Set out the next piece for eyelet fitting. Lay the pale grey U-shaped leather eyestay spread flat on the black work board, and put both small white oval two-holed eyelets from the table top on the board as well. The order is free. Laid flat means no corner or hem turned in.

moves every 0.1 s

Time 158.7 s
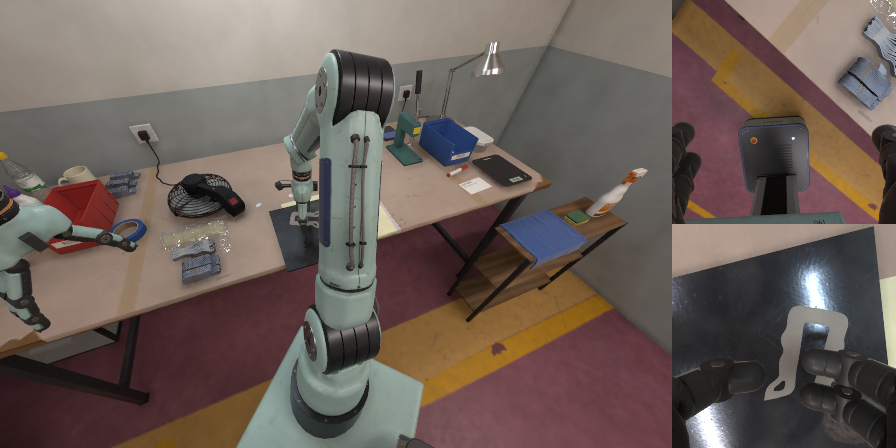C548 R466658407494600501495499600027t500474658i515524660m485524660e502531345 L370606313500600500542500591152t500592677i515409678m485409678e411536234

R489504504497514492500
R492503503498510494500
R496501501
R499500500500501500500
hold
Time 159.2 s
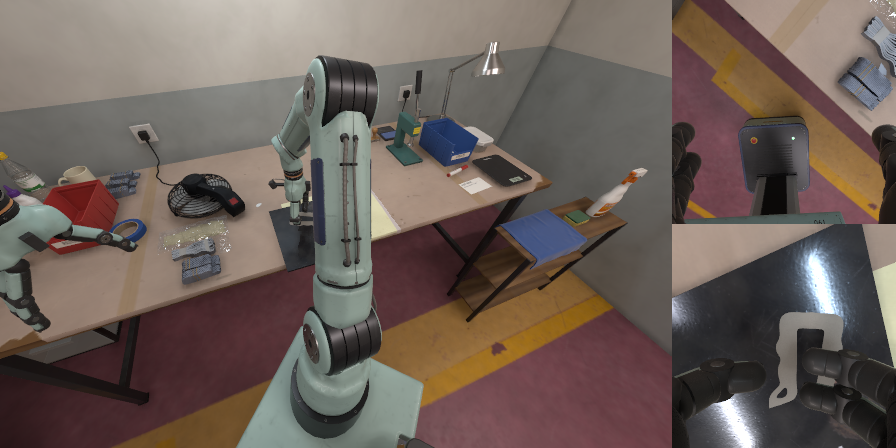C548 R463659408500600499507501600027t500474658i515524660m485524660e497534348 L370606313500600500542500591152t500592677i515409678m485409678e411536234

hold
R503508500500499500500
R506519502500498500500
R507524503500497500500
R505523502
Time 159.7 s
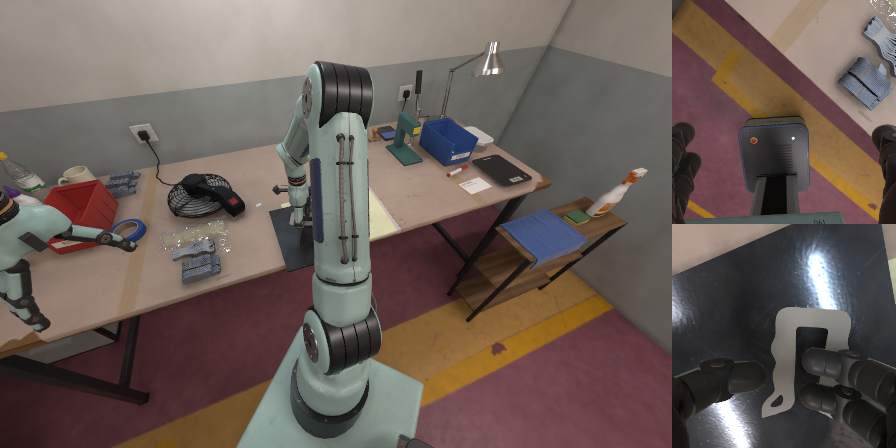C548 R465666409500600498504502600027t500474658i515524660m485524660e496536351 L370606313500600500542500591152t500592677i515409678m485409678e411536234

R503518501500499500500
R502514500
R501508500e502504505
R500504499m500500501
Ri500501501
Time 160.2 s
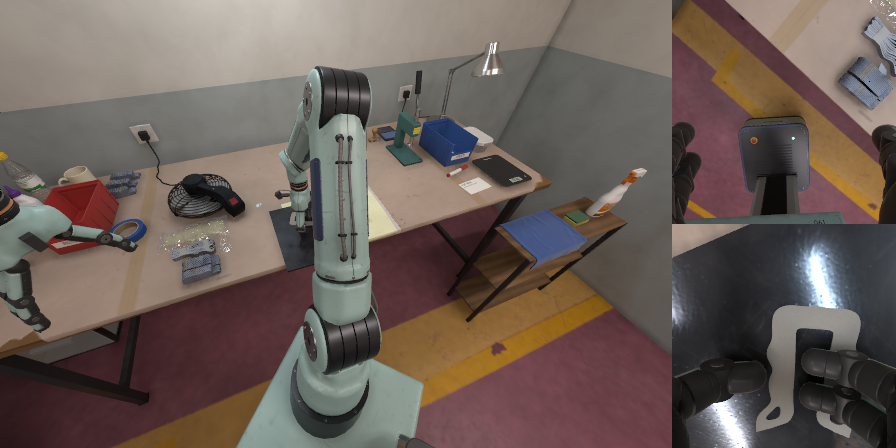C548 R466671410500600499503501600027t500474658i515523659m485524659e496539355 L370606313500600500542500591152t500592677i515409678m485409678e411536235

Ri500502501
Rt500501501i500501502
Rt500505500i500497501m500497501
Rt500508500i500493501m500493501
Rt500504501i500496501m500491501
Rt500503501i500496501m500496501
Rt500502501i500496501m500496501
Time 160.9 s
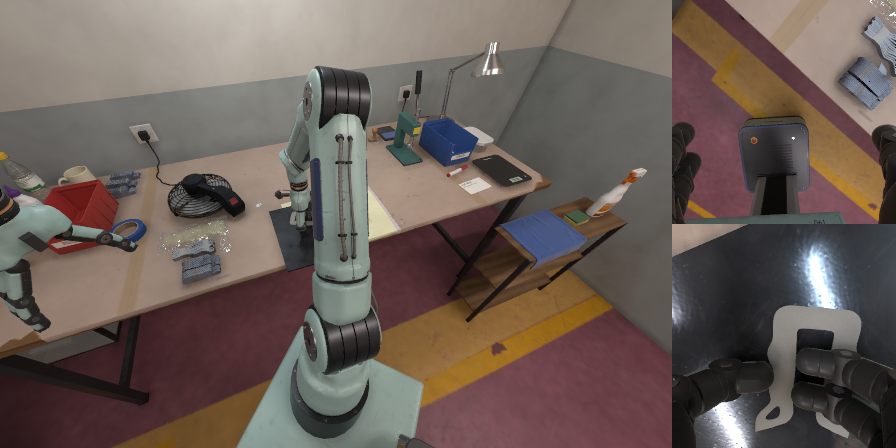C548 R466670410500600499503501600015t500480658i515518659m485517659e496539355 L370606313500600500542500591152t500592677i515409678m485409678e411536235

hold
Rt500503500
Rt500500499i500499500m500499500
Rt500502498i500498499m500498499
Rt500504498i500497499m500496499
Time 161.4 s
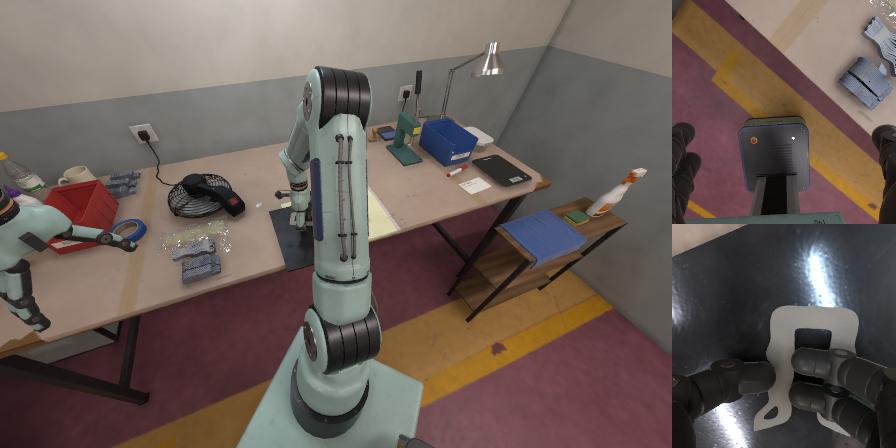C548 R466671410500600499503501600010t500482657i515515659m485515659e496539355 L370606313500600500542500591152t500592677i515409678m485409678e411536235

Ri500497499
hold
Rt500503499i500497500
Rm500498500
hold
Ri500498500m500499500
Rt500500501i500500501m500501501
Rt500499501i500502501m500503501
Rt500498502i500503502m500504502
Rm500504502
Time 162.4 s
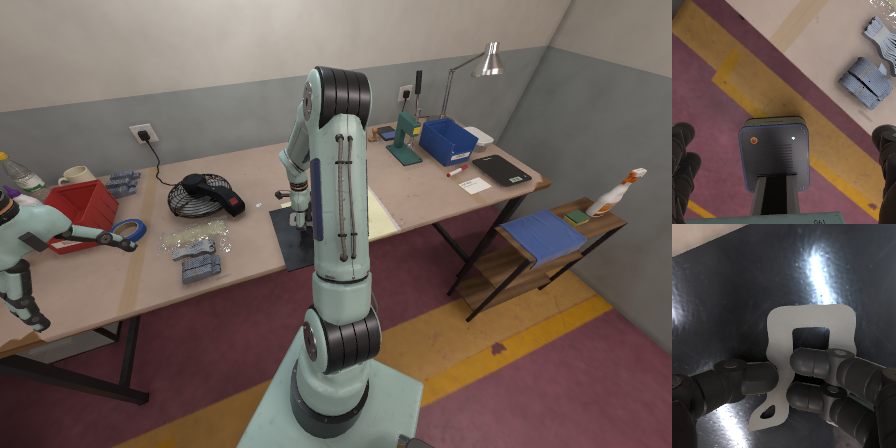C548 R466671409500600499504501600007t500484657i515514659m485513659e496539355 L370606313500600500542500591152t500592677i515409678m485409678e411536235

Ri500503502m500504502
hold
Rt500497502m500504503
R500503500t500500501i500502502m500502502
R500501500i500501501m500501501
R500500500t500501500
hold
R500500500
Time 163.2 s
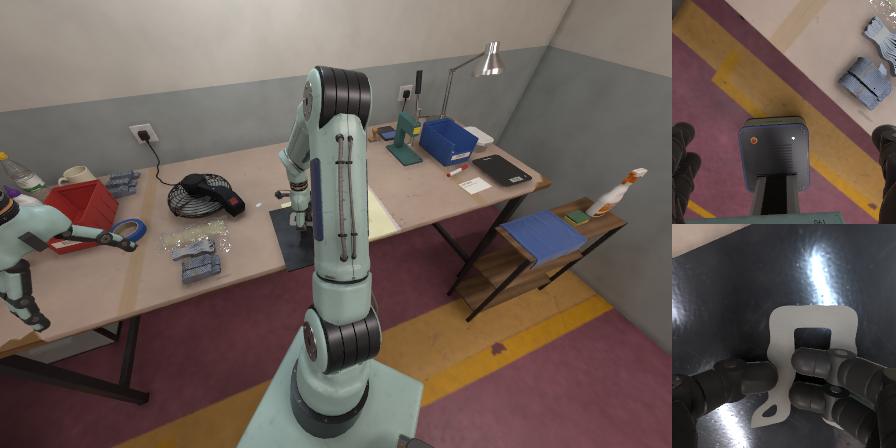C548 R466670409500600498504502600009t500484658i515515659m485515659e496539354 L370606313500600500542500591152t500592677i515409678m485409678e411536234

R500499500
R500498500
R500496500
R500493500
R500489500
R501485498498499500500
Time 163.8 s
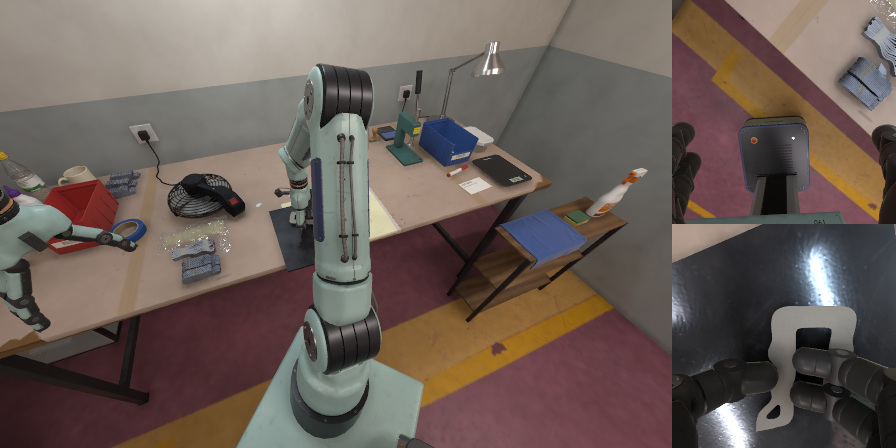C548 R466668409500600498504502600010t500484658i515516660m485516660e497537353 L370606313500600500542500591152t500592677i515409678m485409678e411536234

R502480495495497500500
R504476493491495501500
R506474490487494501500
R508473487485492501500
R509473484484491500500i500499500m500499500
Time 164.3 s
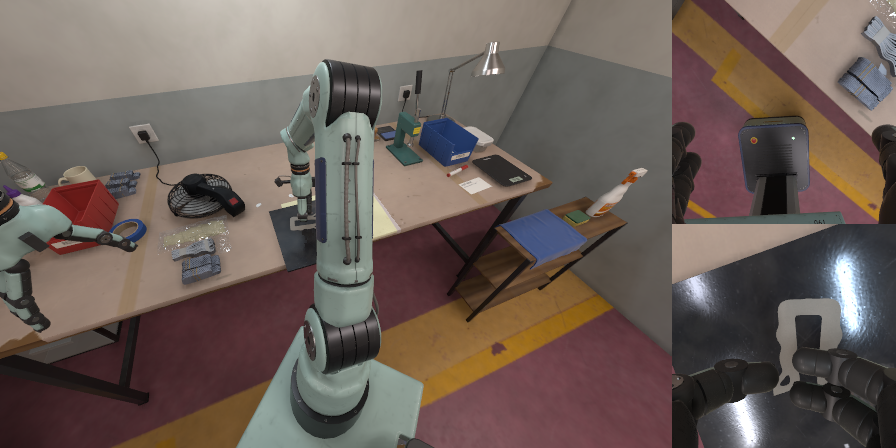C548 R468655404499598482494518598009t500484658i515516660m485516660e499536351 L370606313500600500542500591152t500592677i515409678m485409678e411536234

R510476481484490498500
R511480479484489496500
R511484478485489495500
R511485477485489494500i500499500m500499500
R511486477485489495500
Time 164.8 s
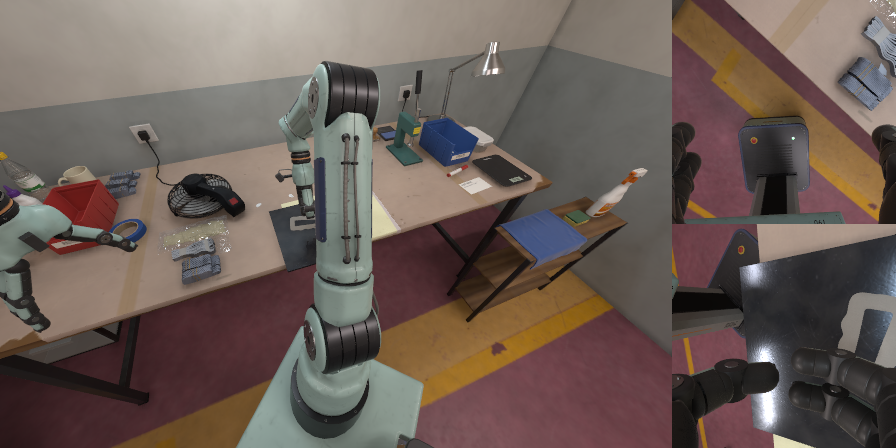C548 R474644393511590457478544587008t500484658i515515660m485515660e498537352 L370606313500600500542500591152t500592677i515409678m485409678e411536234

R510488480486491496500
R508491485489493496500
R505496492
hold
hold
